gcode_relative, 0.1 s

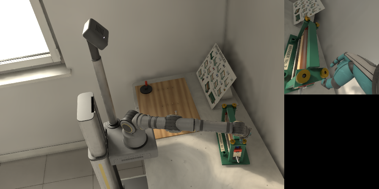R 645 -178 956, 0 0 -100, 83 56 0, 27, tips 13 11 104, 13 66 105, 6 36 62. Base. Camera 104 -1135 2283, 2 74 -67, 98 -14 -12

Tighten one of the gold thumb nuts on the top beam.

G91 G1 X0.1 Y0.5 Z-4.8 A0.0 B0.0 C0.0 S22.5
M100 (thumb) 0.0 2.5 0.0
M100 (index) 0.0 -2.5 0.0
